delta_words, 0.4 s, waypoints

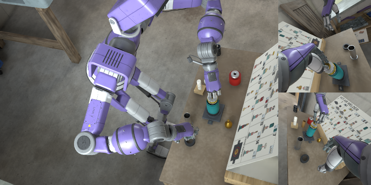R -116 1344 607, 1 100 0, 92 0 40, 58, tips 15 10 124, 24 84 126, 6 83 125, -10 40 66. L 18 1355 812, 1 100 -2, -9 2 100, 6, tips 15 -36 124, 24 -57 126, 6 -56 124, -10 -40 66. Base. Camera 1527, -20 82 53, 97 23 0

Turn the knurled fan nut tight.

R right 1 near 1t500500500i500500500m500500500r500500499 L right 2 down 10 away 1 cw 36 tipleft 1 open 1t500499500i499499500m500498503r500500500 B500500500
